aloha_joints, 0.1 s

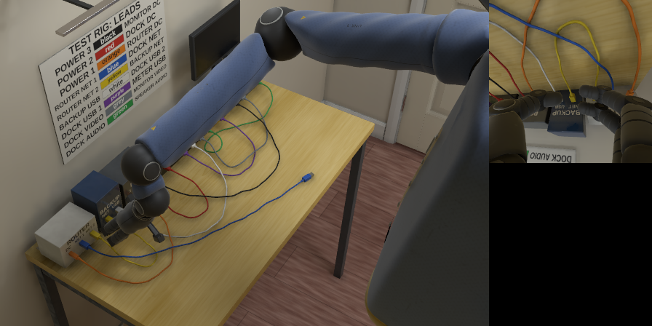R joints 73 10 -107 84 -69 -48 88, 838 39 80, 53 -17 -83, 26 96 -2, 25, tips 0 -25 159, 15 23 160, -15 23 160. Torso joints 922. Base. Camera -13 810 1370, 39 -61 -69, -84 -55 0
[1.279, 0.179, -1.868, 1.459, -1.199, -0.843, 1.540, 0.17, 0.000, -0.025, 0.159, 0.015, 0.023, 0.160, -0.015, 0.023, 0.160, 0.922, 0.000, 0.000, 0.000]

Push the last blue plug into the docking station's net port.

[1.300, 0.207, -1.894, 1.511, -1.322, -0.791, 1.779, 0.17, 0.000, -0.024, 0.159, 0.015, 0.023, 0.160, -0.015, 0.023, 0.160, 0.923, 0.000, 0.000, 0.000]
